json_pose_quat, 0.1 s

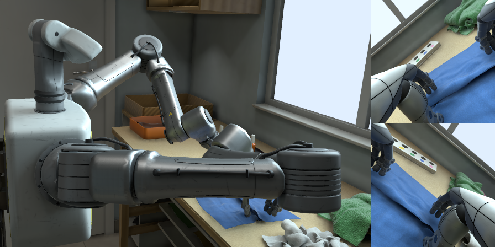R 577 -101 26, 0 0 -100, 100 -2 0, 51, tips 13 17 134, 25 84 135, 6 84 135, -11 85 131. L 586 82 27, 1 0 -100, -100 2 -1, 51, tips 13 -17 134, 25 -84 136, 7 -85 135, -11 -85 131. Base. Camera -30 -917 517, 40 88 -25, 91 -41 5
{"right": {"position": [0.577, -0.101, 0.026], "rotation": [0.001, 0.713, 0.701, -0.001], "gripper": 0.051, "thumb": [0.013, 0.017, 0.134], "index": [0.025, 0.084, 0.135], "middle": [0.006, 0.084, 0.135], "ring": [-0.011, 0.085, 0.131]}, "left": {"position": [0.586, 0.082, 0.027], "rotation": [0.003, -0.701, 0.714, -0.001], "gripper": 0.051, "thumb": [0.013, -0.017, 0.134], "index": [0.025, -0.084, 0.136], "middle": [0.007, -0.085, 0.135], "ring": [-0.011, -0.085, 0.131]}, "base": [0.000, 0.000, 0.000]}

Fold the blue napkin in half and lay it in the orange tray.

{"right": {"position": [0.577, -0.102, 0.020], "thumb": [0.013, 0.018, 0.134], "index": [0.025, 0.085, 0.135]}, "left": {"position": [0.586, 0.082, 0.020]}}
